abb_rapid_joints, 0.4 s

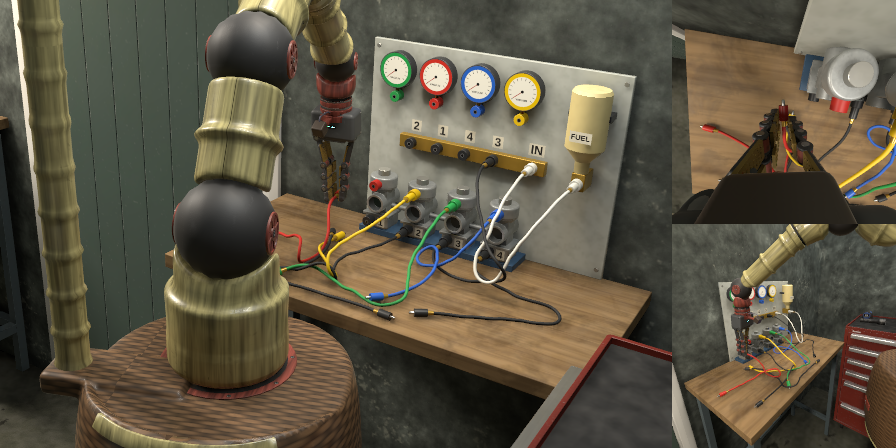R joints 1 31 26 69 -2 49 11, 744 -17 100, 8 -2 -100, -19 -98 1, 13. Torso joints 241. Base. Camera -915 -298 746, 91 15 -39, 18 -98 3
MoveAbsJ [1.0,31.2,25.7,69.0,-1.5,49.2,10.9], vmax, fine, tool0;
g_MoveTo 12.9;
Set_torso [240.9];
Set_base [0.0,0.0,0.0];

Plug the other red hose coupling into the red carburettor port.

MoveAbsJ [4.3,21.0,28.7,79.0,-2.3,47.1,17.9], vmax, fine, tool0;
g_MoveTo 0.3;
Set_base [0.1,0.0,0.0];
